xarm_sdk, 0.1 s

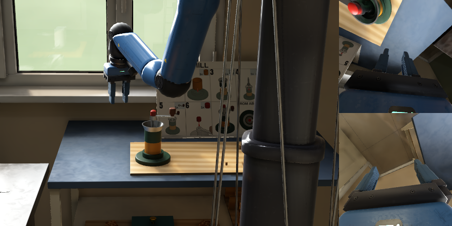R 578 -343 970, 0 0 -100, 0 100 0, 94. L 419 556 973, 11 8 -99, -60 80 0, 36. Base. Camera -1301 -18 1513, 93 21 -31, 23 -97 2
right.set_servo_cartesian([578.4, -342.7, 969.8, -180.0, 0.0, 180.0])
right.set_gripper_position(850)
left.set_servo_cartesian([419.4, 556.2, 973.0, 179.9, 8.0, -143.1])
left.set_gripper_position(322)
base.move(0.0, 0.0, 0.0)

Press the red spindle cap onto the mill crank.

finish()
